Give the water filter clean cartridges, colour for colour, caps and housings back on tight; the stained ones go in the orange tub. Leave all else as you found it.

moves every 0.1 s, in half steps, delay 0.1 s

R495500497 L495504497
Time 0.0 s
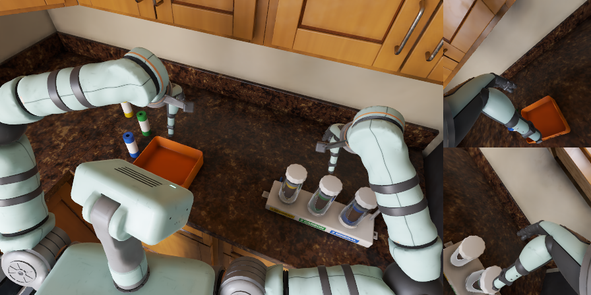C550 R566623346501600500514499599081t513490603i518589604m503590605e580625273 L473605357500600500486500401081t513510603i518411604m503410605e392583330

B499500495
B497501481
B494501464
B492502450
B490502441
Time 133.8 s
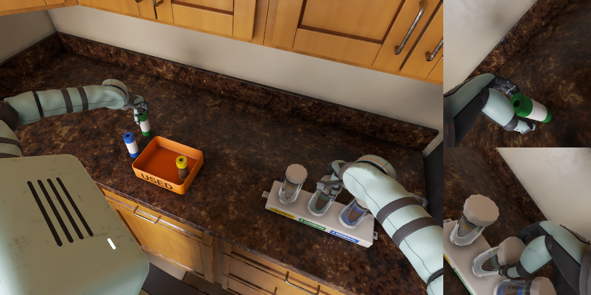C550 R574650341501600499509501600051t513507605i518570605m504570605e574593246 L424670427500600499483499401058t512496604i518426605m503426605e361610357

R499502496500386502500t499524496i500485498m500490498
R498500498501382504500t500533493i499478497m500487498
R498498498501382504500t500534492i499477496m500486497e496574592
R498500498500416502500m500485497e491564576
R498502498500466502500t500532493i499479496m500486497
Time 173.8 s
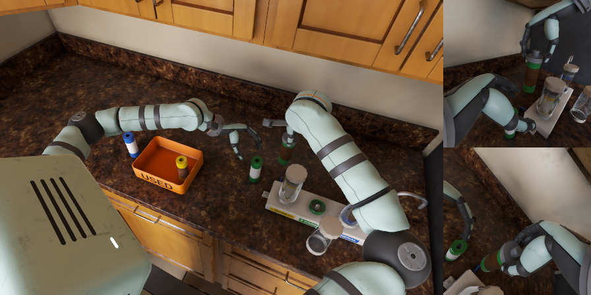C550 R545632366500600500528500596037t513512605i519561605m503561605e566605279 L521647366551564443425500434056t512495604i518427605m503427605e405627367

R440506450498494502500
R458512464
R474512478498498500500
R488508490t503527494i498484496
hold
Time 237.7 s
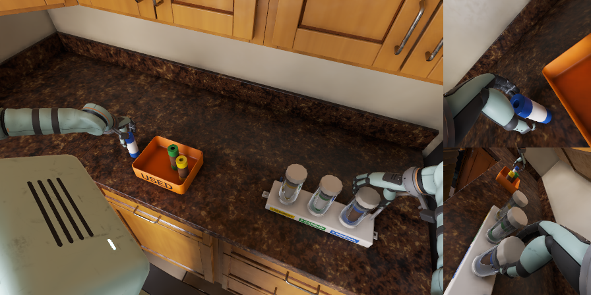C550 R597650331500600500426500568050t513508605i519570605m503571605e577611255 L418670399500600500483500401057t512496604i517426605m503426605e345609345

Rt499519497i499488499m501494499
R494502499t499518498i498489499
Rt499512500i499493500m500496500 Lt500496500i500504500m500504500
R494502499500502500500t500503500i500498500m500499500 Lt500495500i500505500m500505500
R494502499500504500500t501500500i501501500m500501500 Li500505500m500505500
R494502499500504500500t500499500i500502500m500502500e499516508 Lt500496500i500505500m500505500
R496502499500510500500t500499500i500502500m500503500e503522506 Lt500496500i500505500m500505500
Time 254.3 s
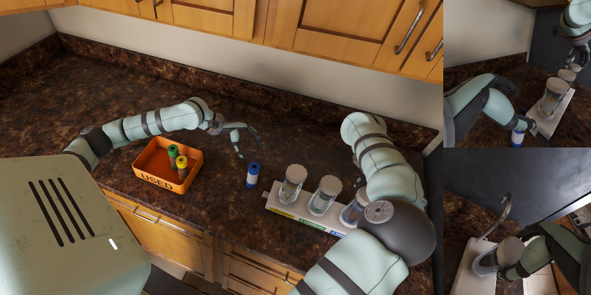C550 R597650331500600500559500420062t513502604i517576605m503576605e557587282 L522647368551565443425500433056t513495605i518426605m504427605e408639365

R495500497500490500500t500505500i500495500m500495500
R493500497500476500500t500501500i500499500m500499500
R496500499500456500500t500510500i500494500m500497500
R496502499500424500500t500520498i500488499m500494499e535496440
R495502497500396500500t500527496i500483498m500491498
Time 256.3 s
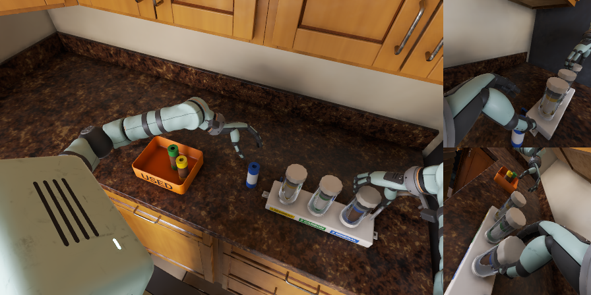C550 R597649331500600500426500567051t514507605i518571605m504571605e577610254 L522647368551565443425500434056t513495605i518426605m504427605e408639365

R493502495
R493502497
Rt499516498i500490499
hold
Rt499515498i500491499m501494499
R494502499t499515499
Rt499514499i499492500
Rt499513499i499493500m500495500
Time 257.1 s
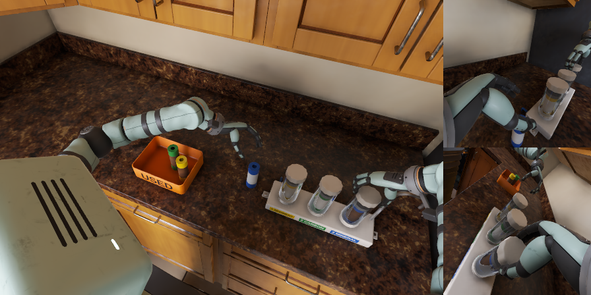C550 R596649331500600500425500566051t513507604i518570605m504571605e577611256 L522647368551565443425500433056t513495605i518426605m504427605e408639365

hold
Rt500515499i499492500
R494502499500502500500t500510500i500494500m500497500
R494502499500508500500t500502500i500499500m500499500e499518504
R495502497500518500500t500499500i500501500m500501500e503518493
R495504497500534500500t500499500i500502500m500502500e507518477
R496502499500556498500t500498500i500502500m500502500
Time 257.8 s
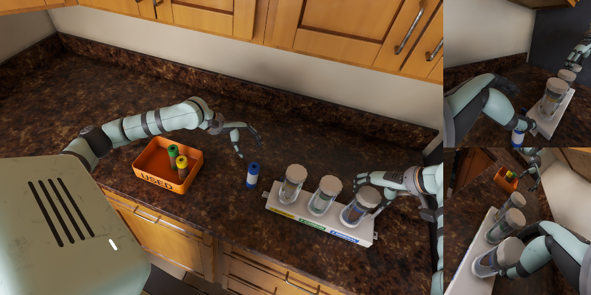C550 R596649331499600500432500573054t513505604i518571606m503572605e578613251 L522647368551565443425500433056t513495605i518426605m504427605e408639365

R498500498500586498500t500498500i500503500m500503500
R496500499500608500500t501496500i500505500m500504500
R494498499500616500500t500497500
R494498501500616500500
R494500501500616500500
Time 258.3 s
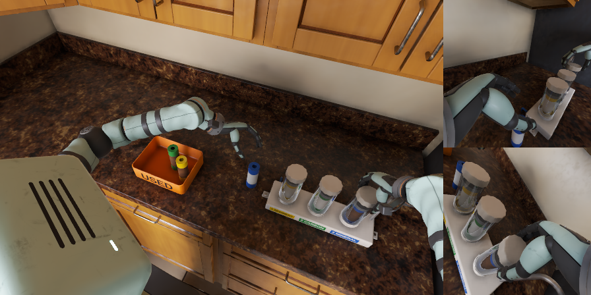C550 R597649331500600499516501599062t513502604i518577606m503576605e578605237 L522647368551565443425500434056t513495605i518426605m504427605e408639365

R496500501500616498500
R498500500500618498500
R498500500500618498500
R496500501500618498500
R496500501498618498500
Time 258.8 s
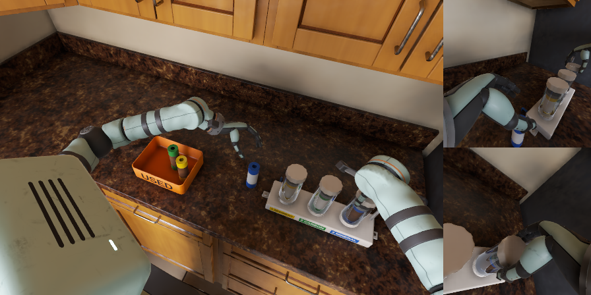C550 R597650331499600501591501541063t513501604i518577606m503577605e577602247 L522647368551565443425500433056t513495605i518426605m504427605e408639365

R496500499498618498500e467478604
R495498497498612498500
R493496497498592498500e460482583
R491500497496574501500e445464579
R493500497498566500500e430454583
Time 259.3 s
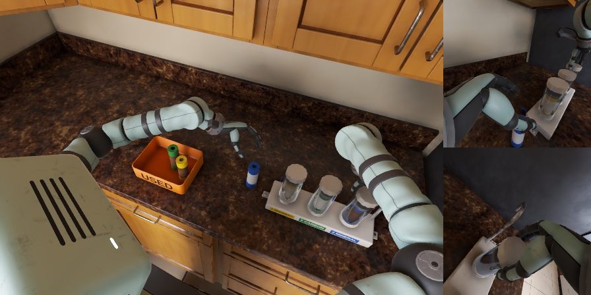C550 R597650331500600501582500443063t513501604i518577606m503577605e567595271 L522647368551565443425500434056t513495605i518426605m504427605e408639365

R496490501502546498500e445474561
R498492500501520496500
R497500496
hold
R497500494500500500500
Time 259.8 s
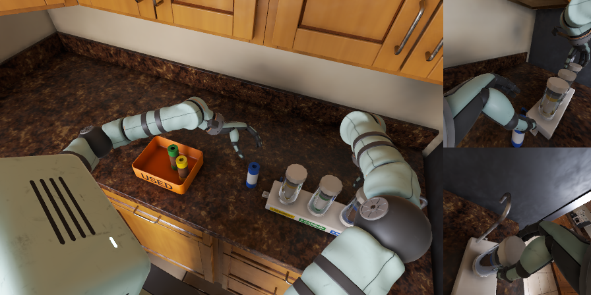C550 R597649332501600500558500419063t513501604i518577606m503577605e556586283 L521647368551564443425500434056t513495605i518426605m504427605e408639365

R495500497
hold
R494500499
hold
hold
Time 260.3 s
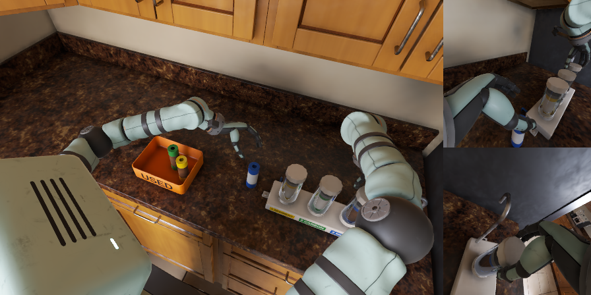C550 R597649331501600500558500419063t513501604i518577606m503577605e556586283 L522647368551565443425500433056t513495605i518426605m504427605e408639365

R495500497500498500500t500502500m500499500
R495500497500496500500t500506500i500496500m500495500
R495500497500494500500
R494498499500488500500t500505500m500495500
R494498499500474500500t499500500i500496500m500497500
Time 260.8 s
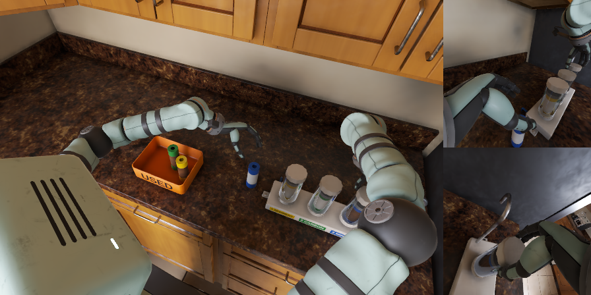C550 R597649331501600500561500421056t513505604i518574606m503572606e556586282 L522647368551565443425500433056t513495605i518426605m504427605e408639365

R495500497500456500500i500496500
R497500496500426502500t500505500i500498500
R496502499500398502500t500517499i499493500m500495499
R494500499500384500500t501527496i499487499m500492498
R493500497500382500500t501528495i499485498m500491498
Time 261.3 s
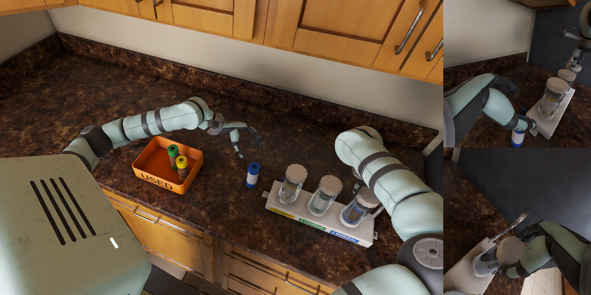C550 R597649331500600500597500476051t514507605i518571606m503571605e564584268 L521647368551564443425500434056t513495605i518426605m504427605e408639365

R495500497500382500500i500483498m501489498
R495500497500382500500t500523496i500485498m501490498e532538404
R495500497500384502500t499519498i500488499m501492499
R493500497500386502500t498513499i499492500m501494500
R493500497502390502500t498508500i499494500m501495500
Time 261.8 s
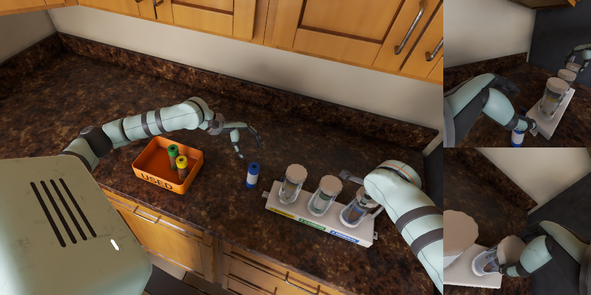C550 R596649331500600499565501576050t514509605i518572605m503571605e574592242 L522647368551565443425500433056t513495605i518426605m504427605e408639365

R493502497502392502500t498505500i500496500m501496500
R495502497500390502500t499505500i500495500m500494499
R495500497500386502500t500510499i500492500m500492499
R494500499501382504500t501518498i499486499m500489498e512566577
R491498497501380504500t501526495i499481498m501487497e504584607 Le526496496
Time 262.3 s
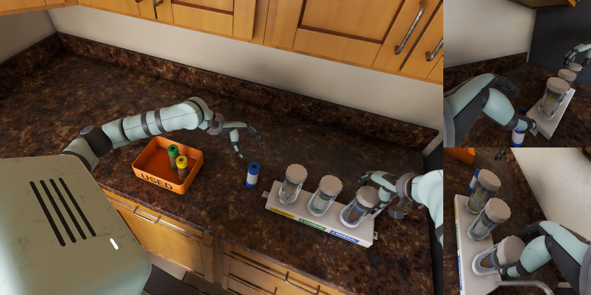C550 R597649331502600499465502594051t513508605i518572606m503572606e576600241 L521647368551565443425500433056t513495605i518426605m504427605e408639365

R491502495503416504500t501525495i499483498e498566591
R491504495502466502500t501524496i499485498m501490498
Rt501521497i499487499
R493502495498500500500t501518498i500490499m501493499
Rt502514499i500493500m501494499
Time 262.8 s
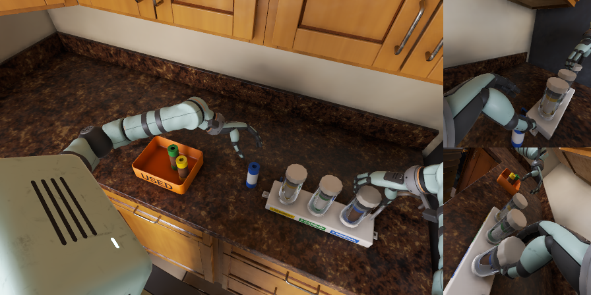C550 R597649331501600501425500566050t512508605i518571605m503571605e577611255 L522647368551565443425500434056t513495605i518426605m504427605e408639365

Rt502510499i500495499m501495499
Rt501507500i500496500m501496500
R493502497500506502500t500504500i500498500m500498500
R491502497498512502500t499500500i500499500m500499500
R493502497498526502500t500499500i500501500m500501500e502518490
R494502499500544500500t501499500i500502500m500502500e507526469
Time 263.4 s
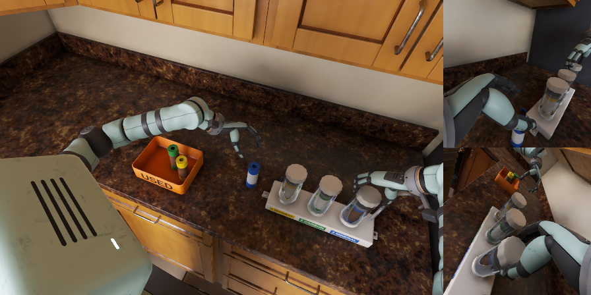C550 R596649331500600500427500569052t511507604i518572605m503572606e577611254 L522647368551565443425500434056t513495605i518426605m504427605e408639365

R496502499500572500500t502498500i500503500m500503500
R496502499498600500500t501497500i500504500m500504500
R496500499500614500500t501495500i500505500m500505500
R494498501502616500500t501496500m500503500
R494500501500616500500t501498500i499501500m501501500
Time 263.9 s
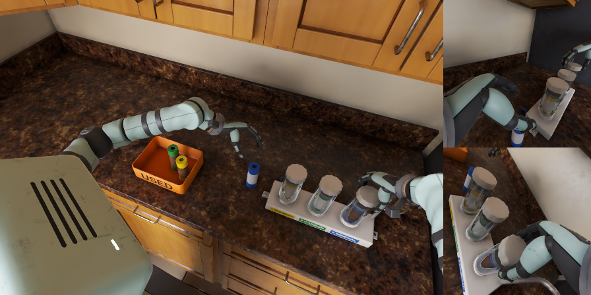C550 R597649331500600499494501600061t512503604i518576605m503576606e578608238 L522647368551565443425500434056t513495605i518426605m504427605e408639365

R494502501500616500500
R496500503500616498500
R498500500500618498500i500499500
R498500500500618498500
R496500499498618498500e482482596
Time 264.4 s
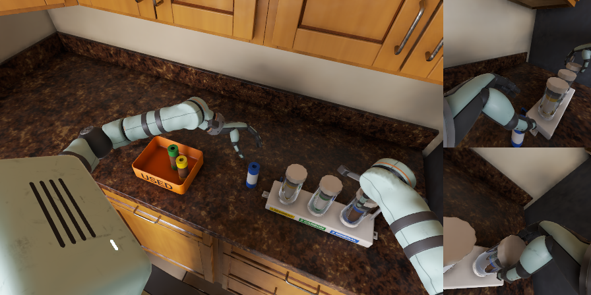C550 R597649331499600501586500551064t512501604i517578605m504578606e577603244 L522647368551565443425500433056t513495605i518426605m504427605e408639365

R496500499498618498500e471470600
R496498499498616498500
R496496499498602498500
R493498497496582501500e453472580
R491502495496570501500e435454581
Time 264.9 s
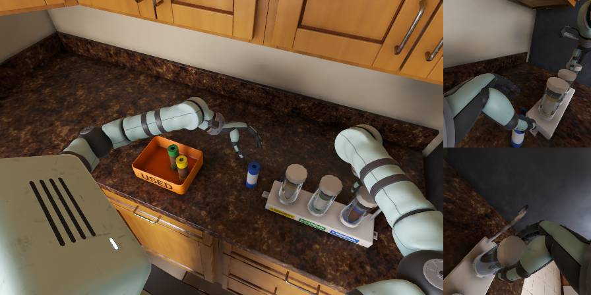C550 R597649331500600501586500449063t512501604i518577605m504578606e569596269 L522647368551565443425500433056t513495605i518426605m504427605e408639365

R493494497500558498500e434462575
R498490500501534496500
hold
hold
hold
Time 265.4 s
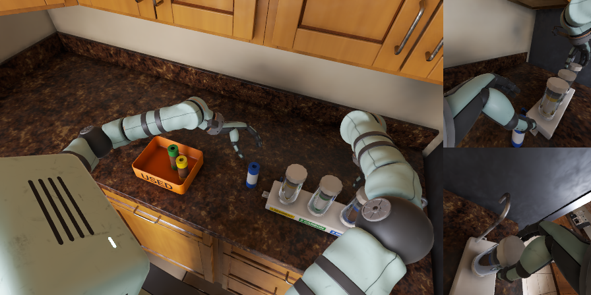C550 R597649331500600500559500419063t512501604i518577605m504578606e556586282 L521647368551564443425500433056t513495605i518426605m504427605e408639365

R495500497
Rt500502500i500499500
R494500499502500498500t500506500i500495500m500494500
R496500499502498500500m500490500
R496498499502496500500t500505500i500495500m500495499
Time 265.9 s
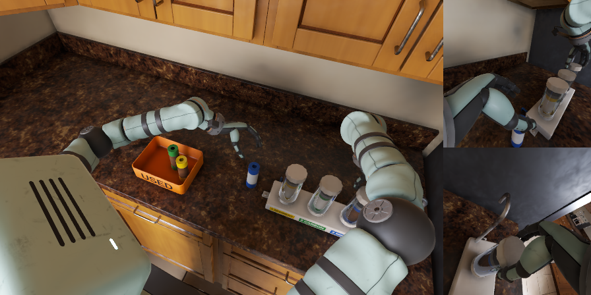C550 R597649331500600500559500420058t513504604i518575605m504575606e556586282 L522647368551564443425500433056t513495605i518426605m504427605e408639365

R496500499502492500500t500501500i500495500m500495499
R496500499500480500500i500495500m500500499
R496498499500464500500t500508500m500497500
R496500499500438500500t501519498i500490499m500494499
R494500499500408500500t502529496i500484499m500490499e543500425
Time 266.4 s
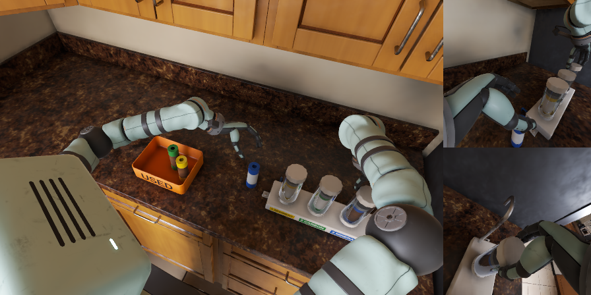C550 R597649331500600501571500430053t513505604i518571605m504571605e558585278 L522647368551565443425500434056t513495605i518426605m504427605e408639365

R494500499500394500500i500484498
R496500499500392500500t501528495i500482498m500489498
R496500499500390500500
R494500499500390502500
R494500499500392502500
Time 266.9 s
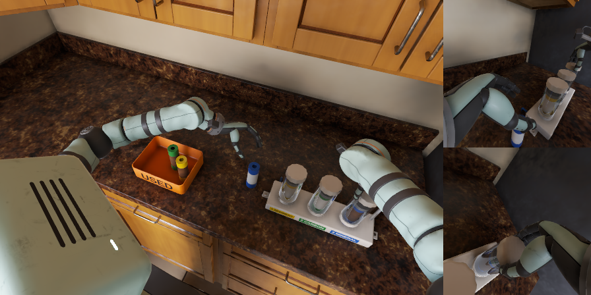C550 R597649331500600500598500518050t513508605i518571605m503570605e570587254 L522647368551565443425500434056t513495605i518426605m504427605e408639365

R494500499502390502500e517530429
R493502497502390502500
R493502497500392502500t501525496i499483498m501489498
R493500497500392502500
R493498497500390502500t501523496
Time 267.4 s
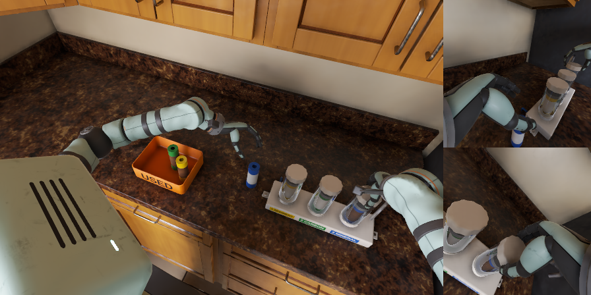C550 R596649331500600499534501594050t512508605i518571605m503571605e575594238 L522647368551565443425500433056t513495605i518426605m504427605e408639365

R493496497500390502500t501522496i500484498m501489498
R493494497502390502500m501490498e512560579
R491494497502394502500e503572599 Le526494498
R490490498502400500500e492578619
R489494494500420500500e481564612
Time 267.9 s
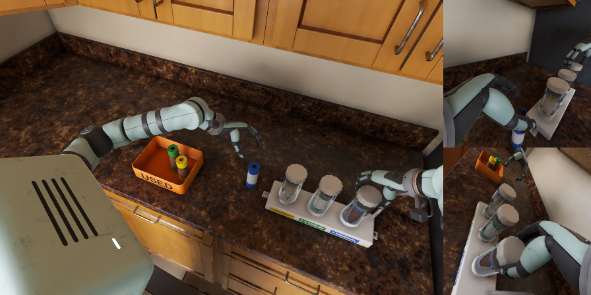C550 R597648331499600500437500578050t512508604i518571605m504570605e577607251 L522647368551565443425500433056t513495605i518426605m504427605e408639365

R491510493498460500500t502522497i499486499m500491499e483540571
R493508495
hold
hold
R491500497
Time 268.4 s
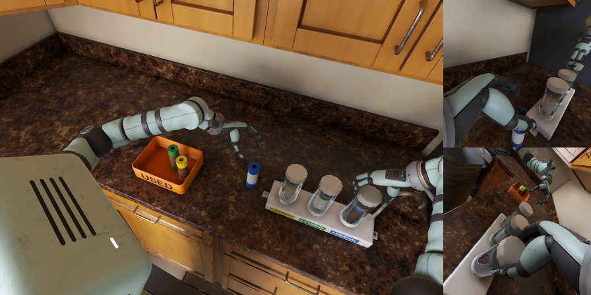C550 R596647331499600500414499550050t512507604i518570606m504570606e575615263 L522647368551565443425500434056t513495605i518426605m504427605e408639365

hold
R492500501
Rt502524496i499485498
hold
hold
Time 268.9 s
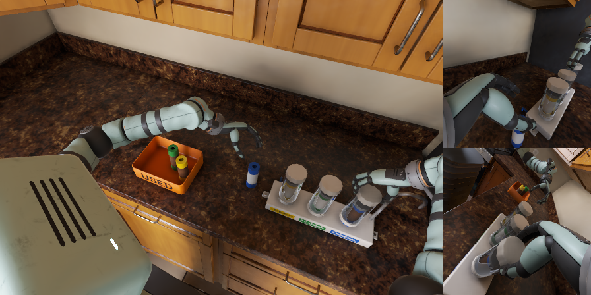C550 R596648331499600500414500551050t512507604i518571606m503570606e575615264 L522647368551565443425500433056t513495605i518426605m504427605e408639365

R491480495500502500500t501526496i499484498m500490498
R491456495500506500500t502527495i499483497
R491432497500520500500t502528495m501489498e494486511
R491412497500536500500e499484506
R493406497500542498500
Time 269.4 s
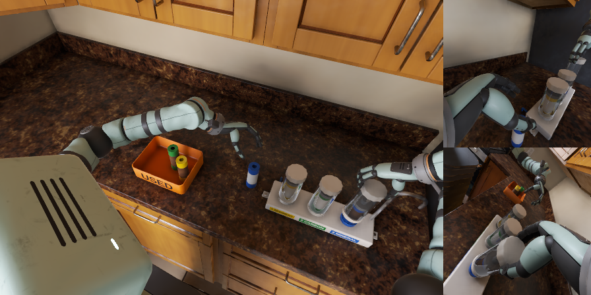C550 R596638331499600500418500557050t513507604i517570605m503570605e575612263 L522647368551565443425500434056t513495605i518426605m504427605e408639365

R493410497500540498500
R493426495500532500500
R493442491500524500500
R492454475500522500500
R489466455502522500500
